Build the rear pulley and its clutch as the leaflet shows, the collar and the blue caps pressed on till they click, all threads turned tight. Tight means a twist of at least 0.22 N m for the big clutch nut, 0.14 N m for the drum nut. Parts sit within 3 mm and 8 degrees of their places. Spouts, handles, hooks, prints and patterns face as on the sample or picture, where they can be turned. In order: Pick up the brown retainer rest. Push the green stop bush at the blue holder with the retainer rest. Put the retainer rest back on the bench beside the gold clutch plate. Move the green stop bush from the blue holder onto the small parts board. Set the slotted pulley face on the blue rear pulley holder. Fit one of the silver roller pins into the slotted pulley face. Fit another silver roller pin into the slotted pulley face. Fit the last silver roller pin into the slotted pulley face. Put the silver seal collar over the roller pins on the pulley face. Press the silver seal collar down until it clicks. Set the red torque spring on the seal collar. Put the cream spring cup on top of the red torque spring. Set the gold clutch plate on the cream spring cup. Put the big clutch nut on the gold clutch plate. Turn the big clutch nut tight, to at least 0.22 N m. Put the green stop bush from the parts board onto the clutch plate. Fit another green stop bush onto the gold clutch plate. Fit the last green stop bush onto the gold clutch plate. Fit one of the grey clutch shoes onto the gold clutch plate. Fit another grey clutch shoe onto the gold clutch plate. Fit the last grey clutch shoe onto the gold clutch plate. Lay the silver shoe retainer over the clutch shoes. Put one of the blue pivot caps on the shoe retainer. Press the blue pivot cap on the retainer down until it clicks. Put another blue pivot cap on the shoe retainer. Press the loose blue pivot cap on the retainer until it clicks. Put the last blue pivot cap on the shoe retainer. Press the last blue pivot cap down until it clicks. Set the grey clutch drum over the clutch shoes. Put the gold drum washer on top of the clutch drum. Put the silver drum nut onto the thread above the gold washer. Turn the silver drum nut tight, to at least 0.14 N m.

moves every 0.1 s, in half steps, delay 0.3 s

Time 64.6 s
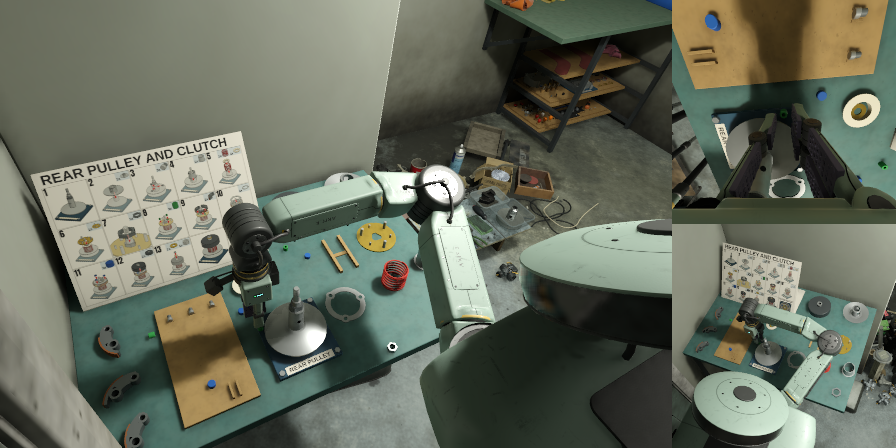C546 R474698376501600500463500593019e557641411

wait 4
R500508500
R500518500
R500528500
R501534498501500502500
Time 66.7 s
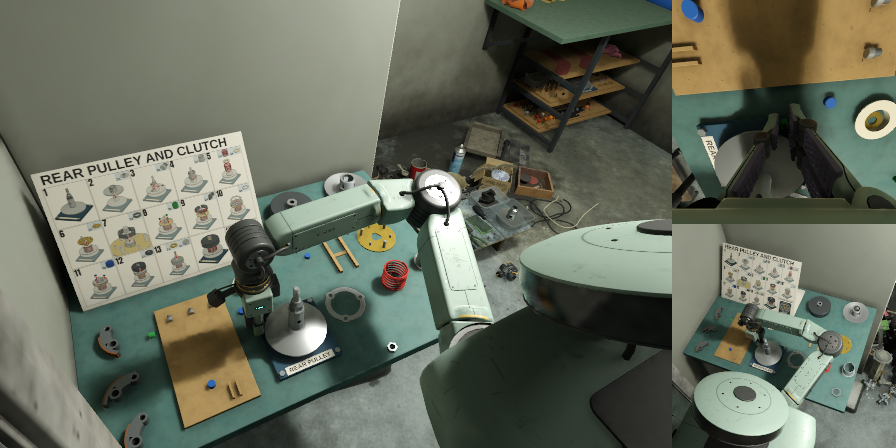C546 R474706376499600501463499593011e557645412

hold
hold
R500490500
R494480498
R478472489
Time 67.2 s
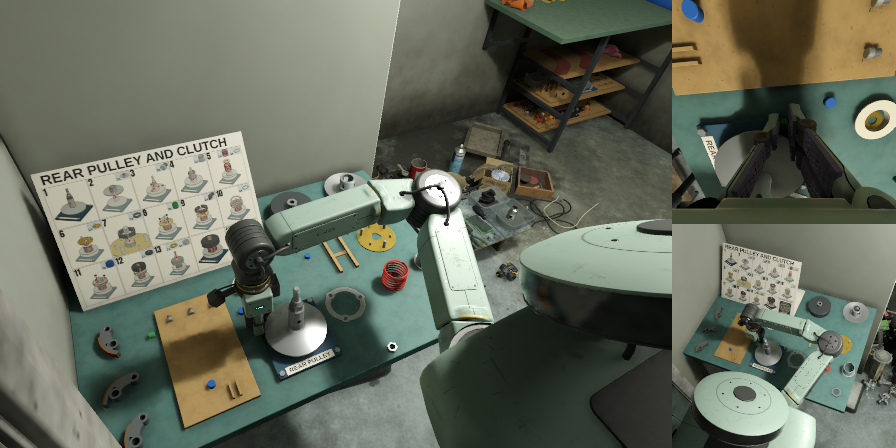C546 R474706376499600501463499593011e557645412

R460472481
R442488472
R433506467
R449514476500500500500
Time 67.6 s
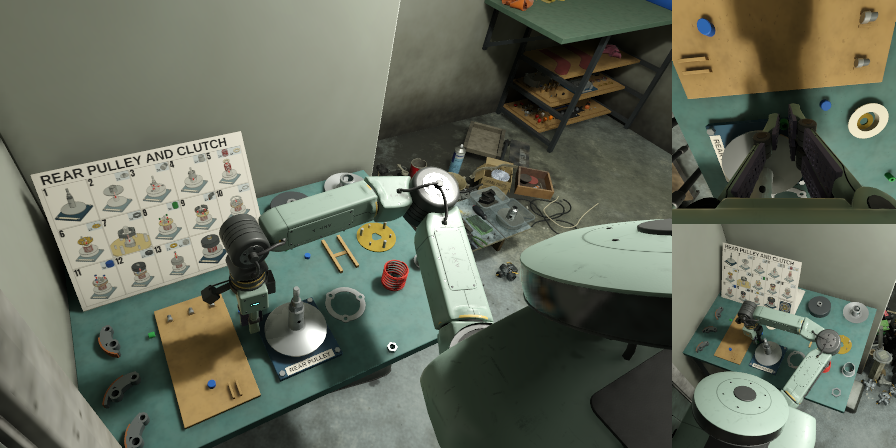C546 R469700374499600500463499593011e552642410

R472514487
R489508495
hold
hold
